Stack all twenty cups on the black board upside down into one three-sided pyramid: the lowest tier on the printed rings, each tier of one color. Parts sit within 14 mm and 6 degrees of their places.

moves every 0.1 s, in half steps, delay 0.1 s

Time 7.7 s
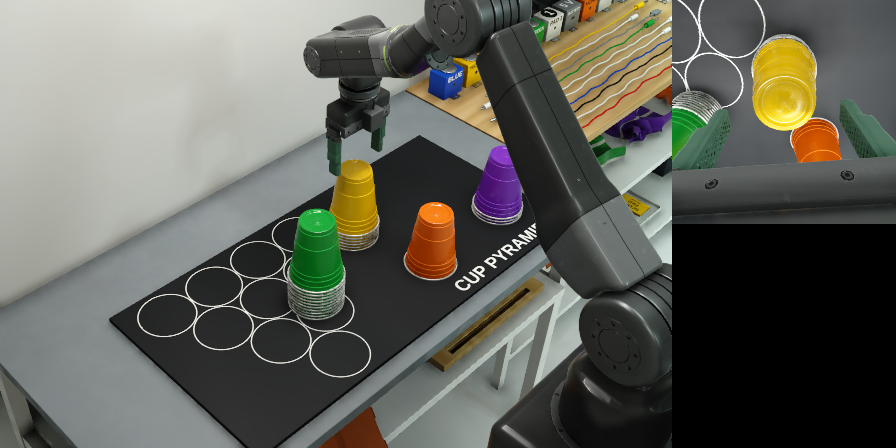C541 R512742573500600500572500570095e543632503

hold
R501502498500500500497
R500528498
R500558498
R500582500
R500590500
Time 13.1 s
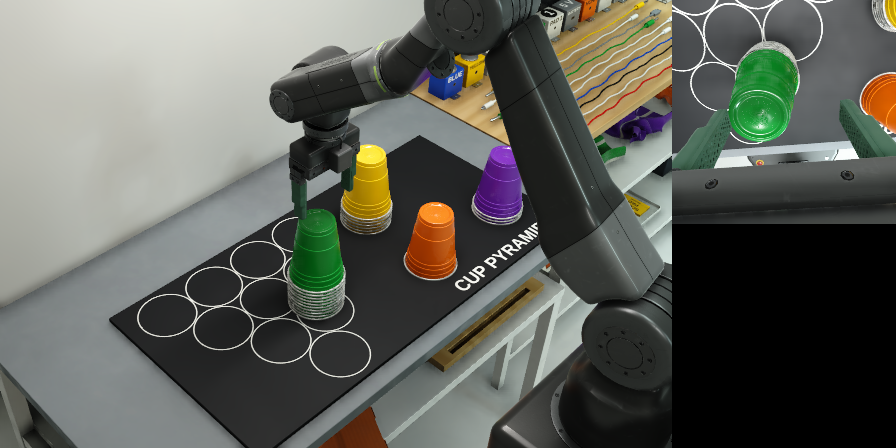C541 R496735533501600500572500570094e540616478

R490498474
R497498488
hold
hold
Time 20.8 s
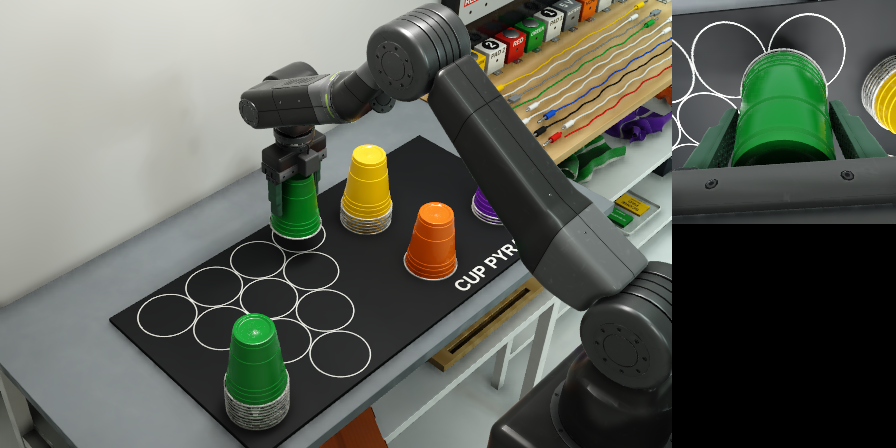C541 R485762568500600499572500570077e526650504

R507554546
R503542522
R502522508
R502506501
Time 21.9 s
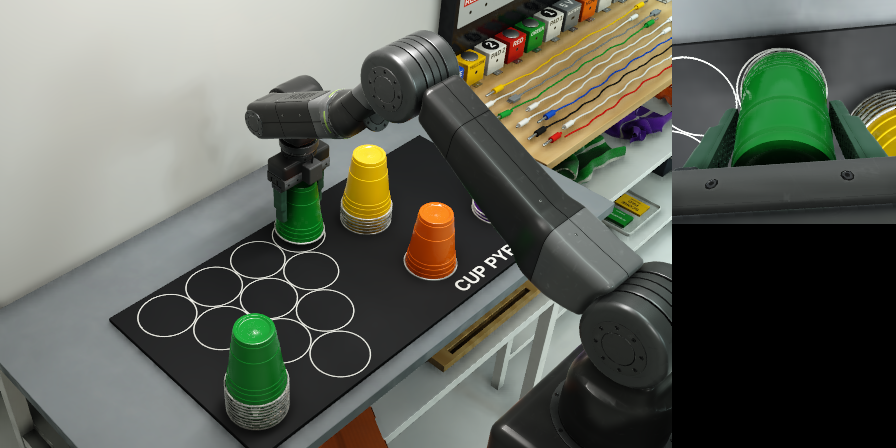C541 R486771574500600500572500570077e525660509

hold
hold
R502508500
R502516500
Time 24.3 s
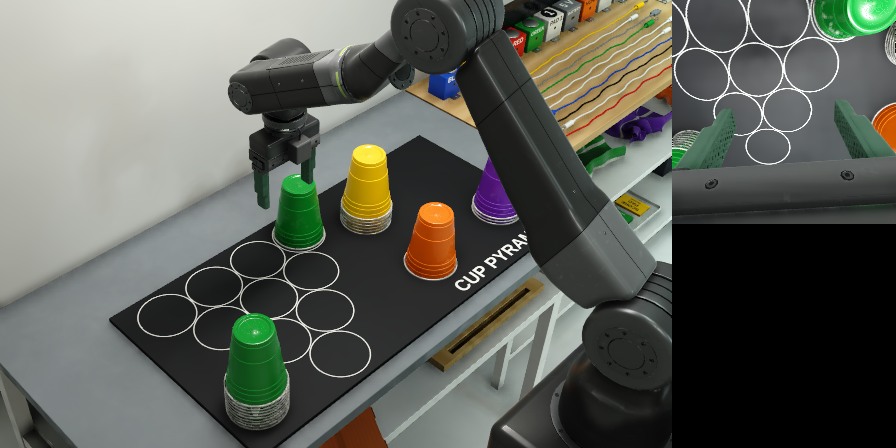C541 R481735536500600500572500570086e532623480

R487500396
R487500396500500500496
R487500396
R487500396
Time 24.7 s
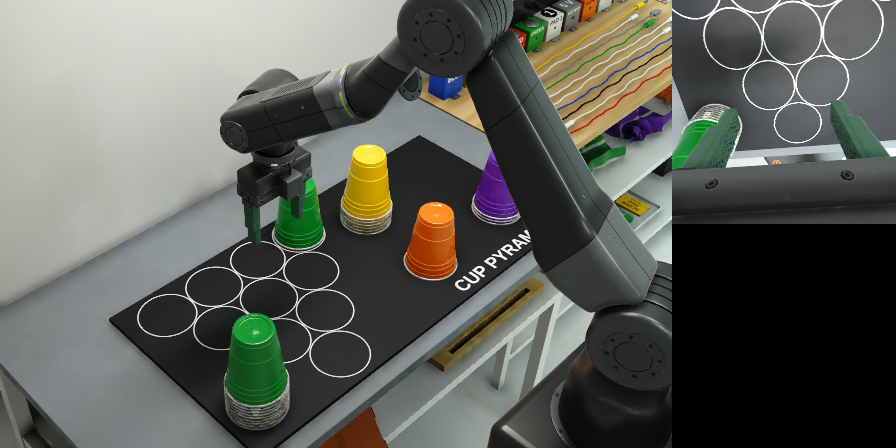C541 R478736511500600501572500570079e532617467

R487500396
R487500396
R488502398
R488502400
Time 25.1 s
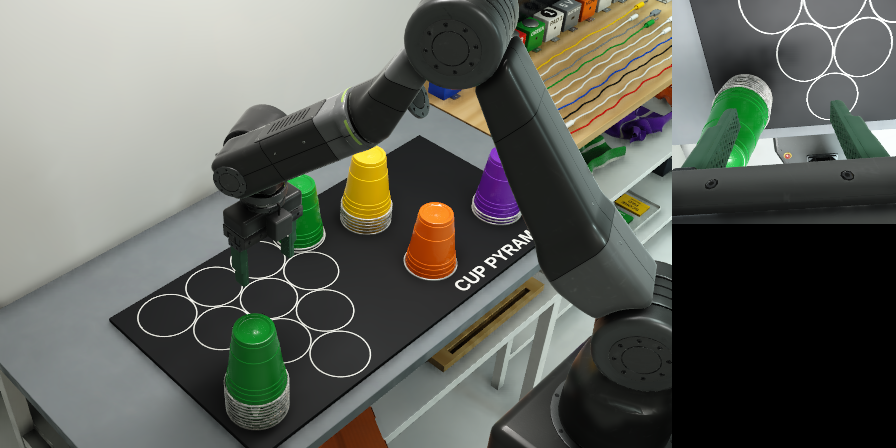C541 R475736491500600501572499570079e532613455

R490500408
R491498422
R494500442
R497500462
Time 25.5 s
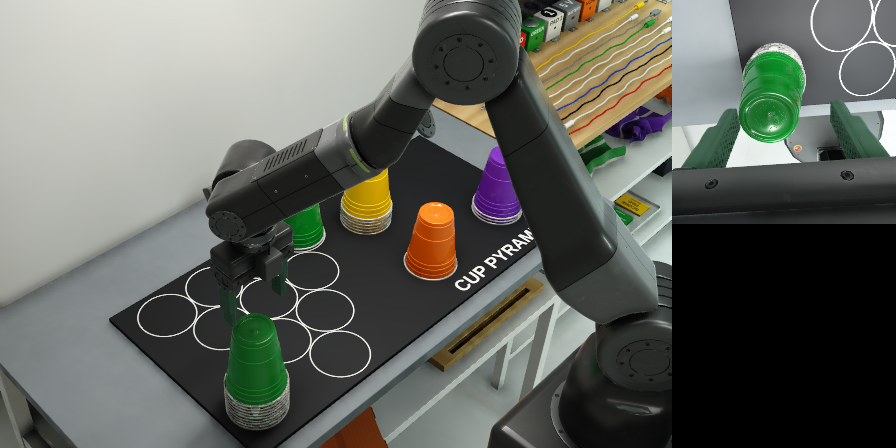C541 R472737473500600501572499570079e532612447

R500498482
R502498493
hold
hold
hold
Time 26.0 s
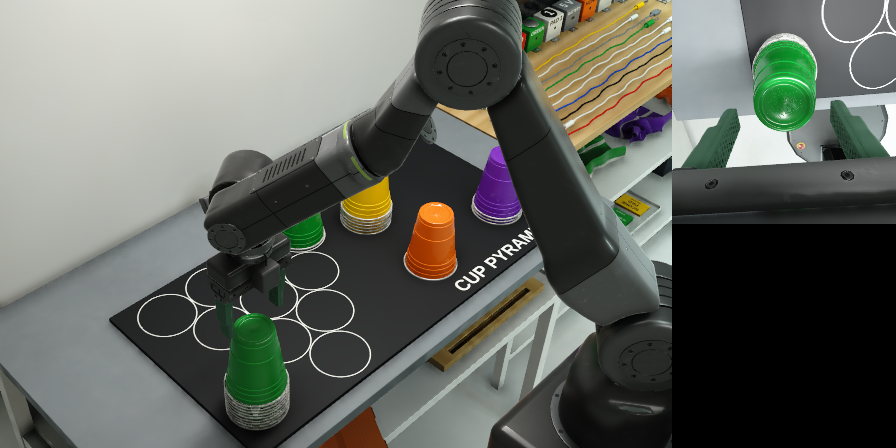C541 R472736472500600500572500570079e532612445

hold
hold
R505498503
hold
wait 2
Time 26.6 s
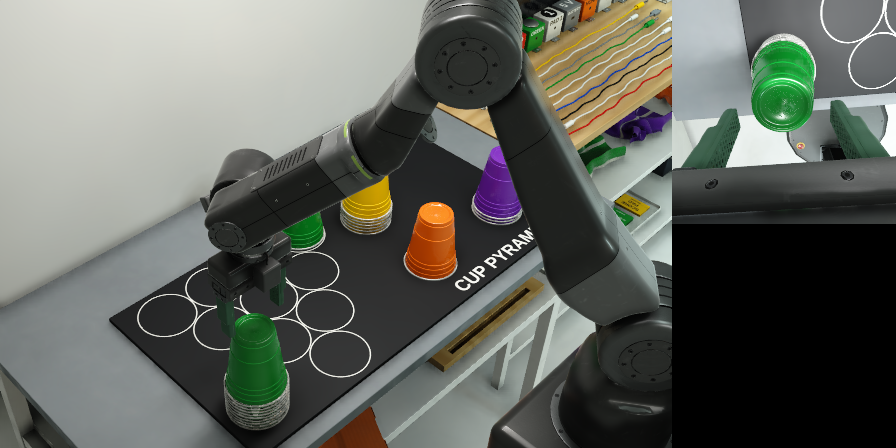C541 R472736472500600500572500570079e532612446

R502530500500500500497
R501560498
R501564498
R502548500
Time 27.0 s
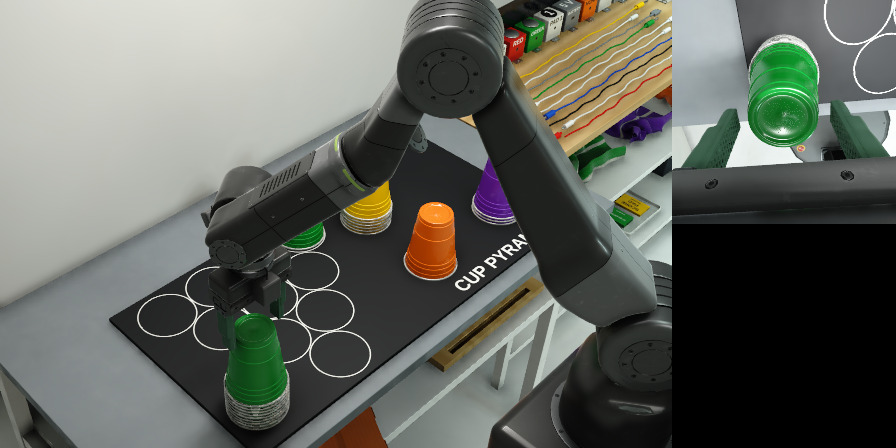C541 R472746472500600500572500570079e526616446

R502526500
R502506500500500500496
hold
R502498500500500500497
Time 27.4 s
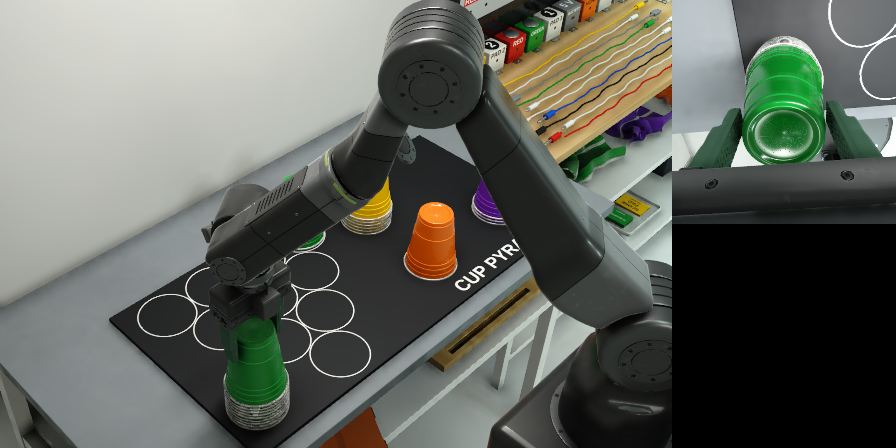C541 R472750472501600500572499570071e524618447

hold
R502498501500500500497
hold
R504494499499500502497
R504478499
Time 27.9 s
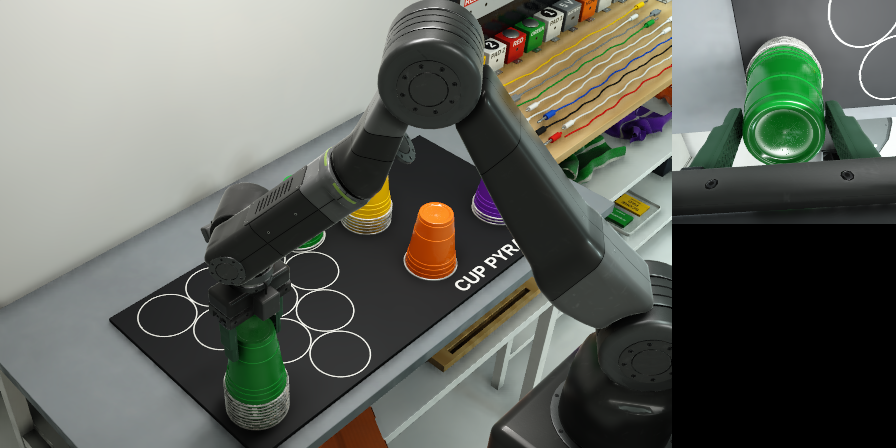C541 R472750472501600500572499570070e524618447

R502456500500500500500
R502432500500500500497
R502412500500500500497
R502398501500500500497
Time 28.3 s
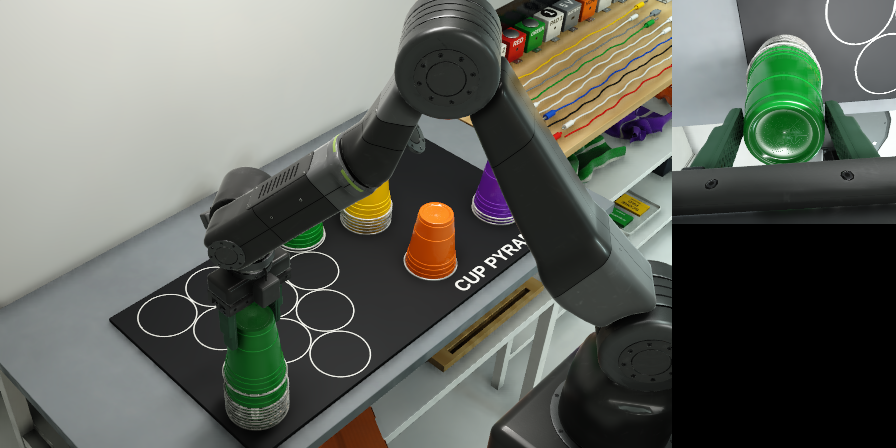C541 R472736472500600500572500570069e532612446

R503394505500500500497
R501398520500500500497
R502410541500500500497
R498448570500500500497
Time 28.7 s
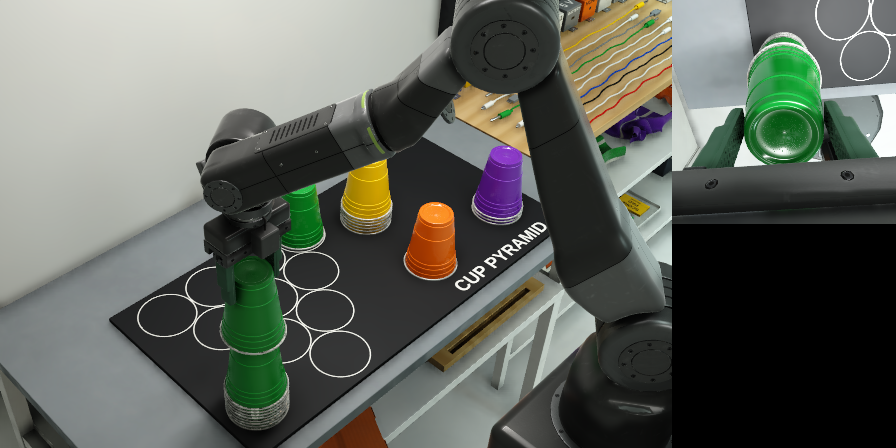C541 R472715476500600500572500570067e543605446

R498488593500500500497
R496522602
R497538599500500500497
R499546597
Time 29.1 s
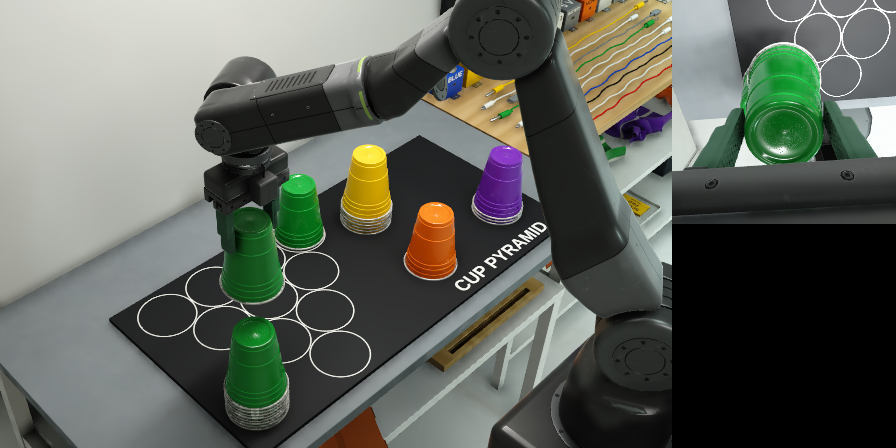C541 R471716494500600499572500570066e538609456

R499548597502500500497
R497548597
R496546596
R498546595
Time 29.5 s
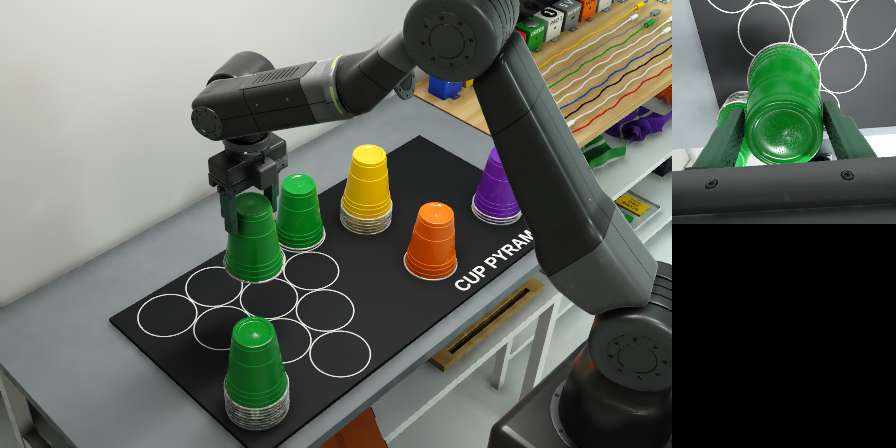C541 R470726515501600500571500570066e530619468

R498550595500500502497
R498554593
R497556591
R498560587
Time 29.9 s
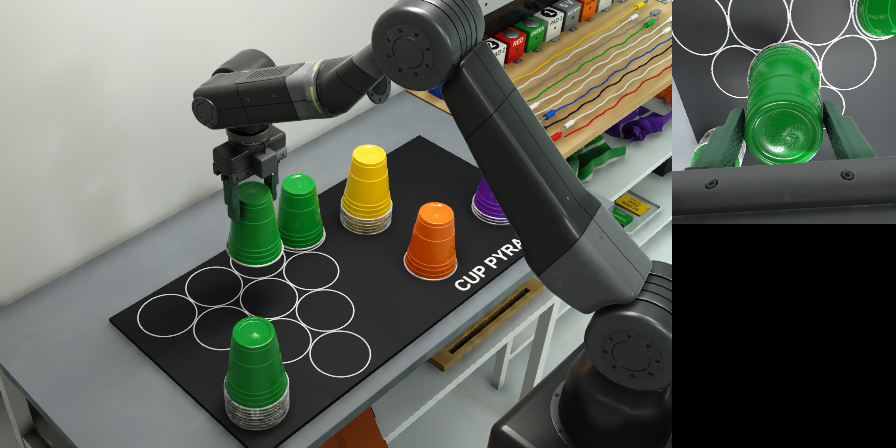C541 R469738536500600499571500570066e524632482

R497564581
R498568570
R499568556
R500558535
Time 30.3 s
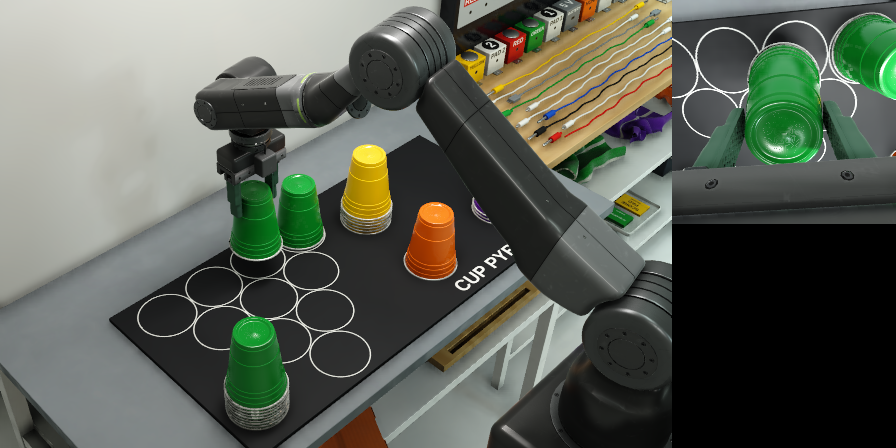C541 R468752553500600499572500570066e519647493

R502544516
R501522504
R500506500
hold
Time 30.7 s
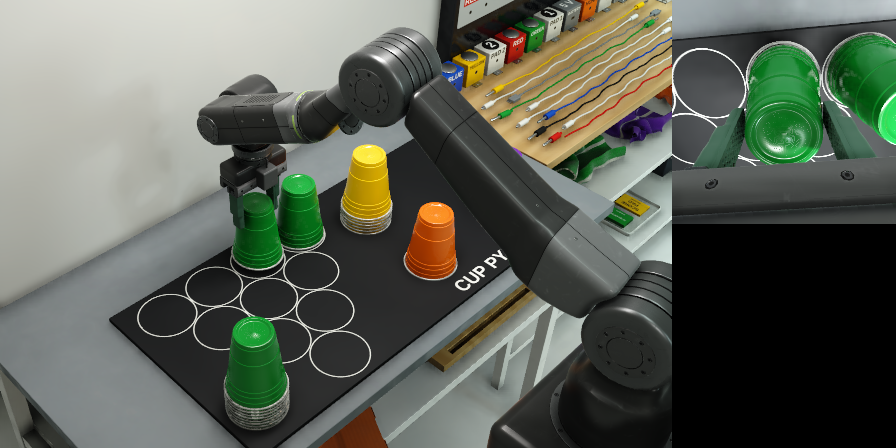C541 R468761556500600500571500570066e518652496

hold
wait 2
R501496498
hold
R501498498
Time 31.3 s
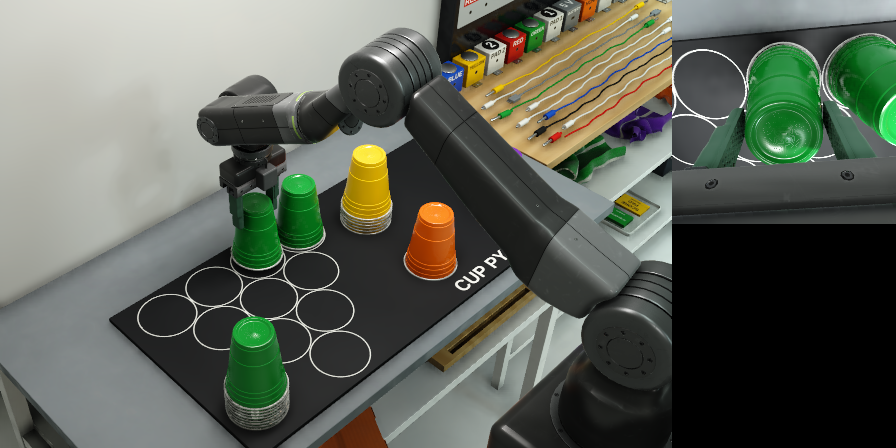C541 R467760556500600500572500570066e518652496

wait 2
R501510498
R501520498
R502518500
R500508500500500500520
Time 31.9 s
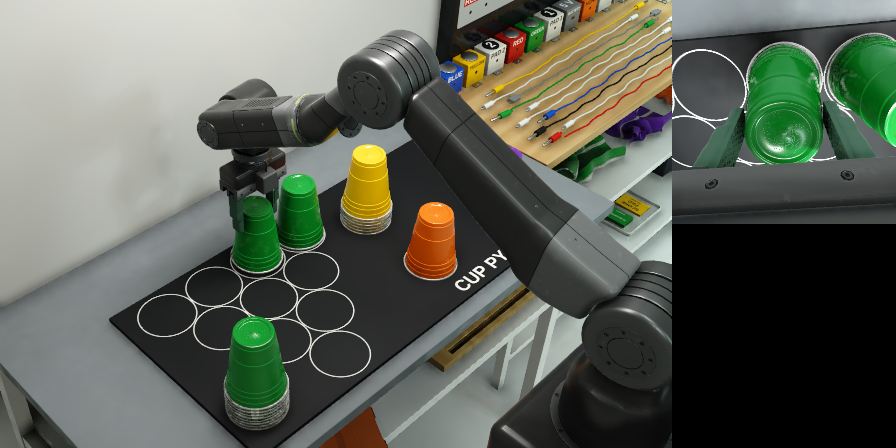C541 R467764556500600500571500570066e517654496

hold
hold
hold
hold
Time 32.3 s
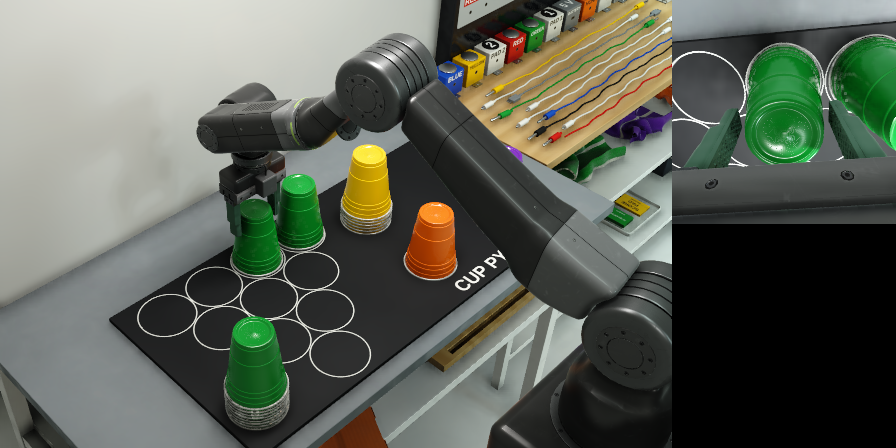C541 R467764556500600500571500570086e517654496

hold
R502494500
R503476497
R502454491
R503434477
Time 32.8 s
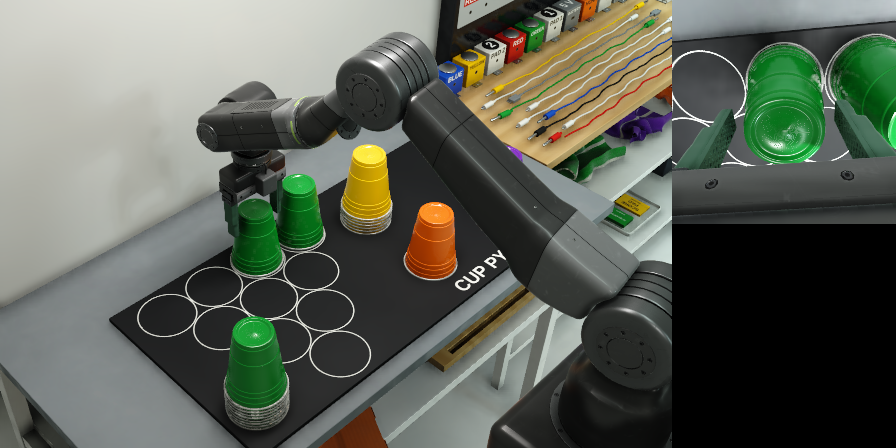C541 R467761556500600500572500570086e518651495

R505424460500500500497
R505426437
R505436419
R506452404500500500497
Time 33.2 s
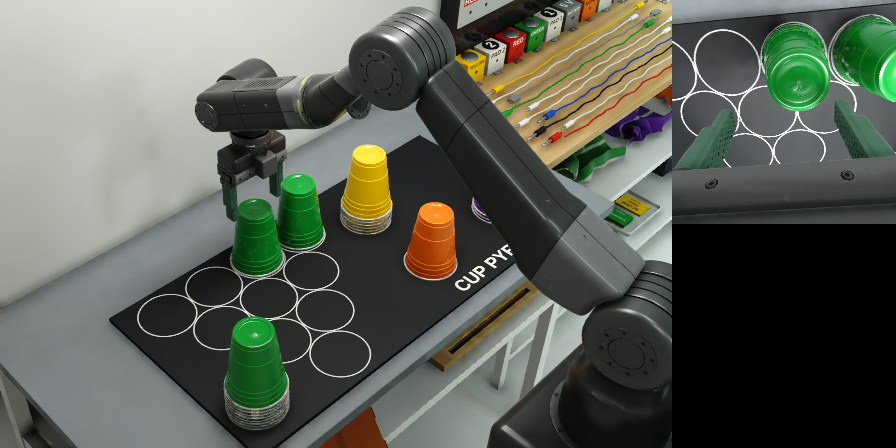C541 R468746545500600500572500570083e522636485

R507466400
R506478396
R507484393
R507490393
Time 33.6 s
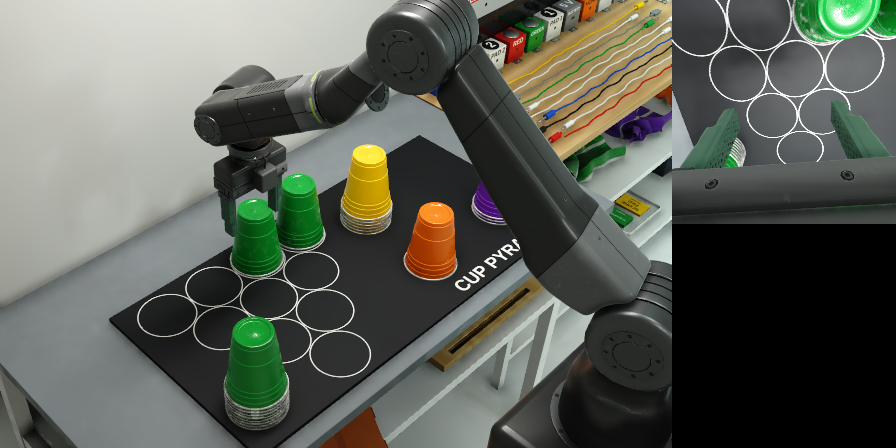C541 R469739524500600500572500570080e525624472

R507496393
R507498393
R507498393
R507498393
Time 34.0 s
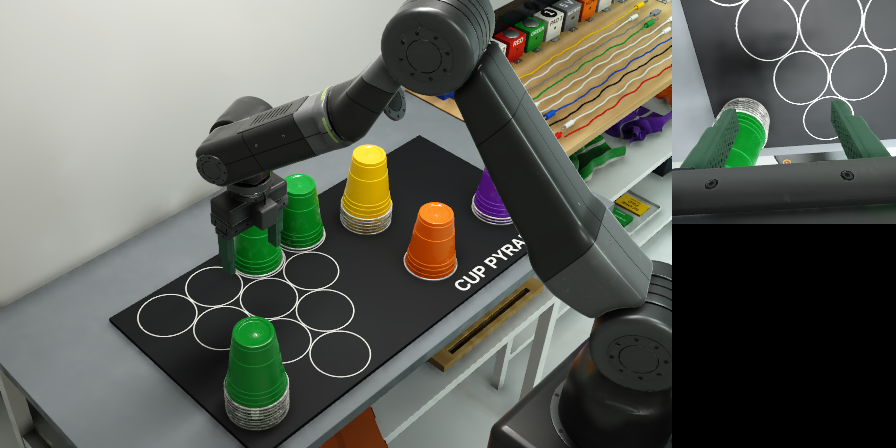C541 R470739500500600500572500570080e528617459

R508498395
R508496405
R507498420
R506498441
